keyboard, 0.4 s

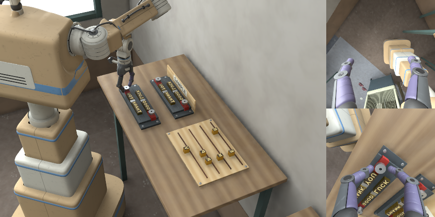R -171 1196 1444, 0 100 0, 53 0 85, 33, tips 0 -25 146, 0 25 146. L -699 964 1661, 0 100 0, 96 0 -28, 126, tips 0 75 146, 0 -74 147. Base. Camera 1239, 0 68 73, 100 0 0

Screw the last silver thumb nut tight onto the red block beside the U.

R> f1 x10 thumb 0 6 0 index 0 -5 -1 L> d1
